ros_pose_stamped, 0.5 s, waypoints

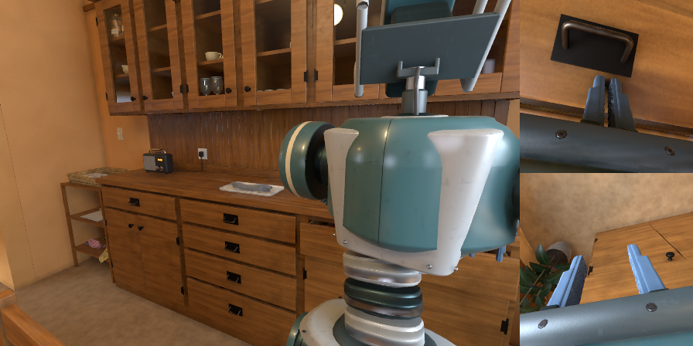R 456 -103 197, 0 0 -100, -23 97 0, 50. L 546 196 99, 81 19 -56, -23 97 -1, 6. Base. Camera -512 -141 599, 72 67 -20, 68 -74 -3
right_pose: {position: {x: 0.4556, y: -0.1026, z: 0.1968}, orientation: {x: -0.115, y: 0.993, z: -0.001, w: 0.001}}
right_gripper: {position: 0.0500}
left_pose: {position: {x: 0.5458, y: 0.1957, z: 0.0992}, orientation: {x: -0.102, y: 0.877, z: 0.052, w: 0.467}}
left_gripper: {position: 0.0061}
base: {forward: 0.0000, left: 0.0000, turn_left: 0.000}

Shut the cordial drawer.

right_pose: {position: {x: 0.4558, y: -0.1025, z: 0.1967}, orientation: {x: -0.114, y: 0.993, z: -0.001, w: 0.000}}
left_pose: {position: {x: 0.5761, y: 0.2032, z: 0.0993}, orientation: {x: -0.103, y: 0.876, z: 0.050, w: 0.469}}
left_gripper: {position: 0.0081}
base: {forward: -0.0001, left: 0.0002, turn_left: 0.000}
